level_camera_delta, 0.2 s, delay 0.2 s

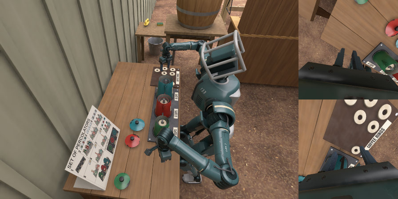R 142 947 1303, 0 100 0, 81 0 59, 69. L 69 881 426, -1 100 0, -25 0 97, 24. Base. Camera 1103, 0 72 69, 100 0 0

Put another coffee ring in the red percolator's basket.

R506566573500505500500 L500500500500500500501 B500500500
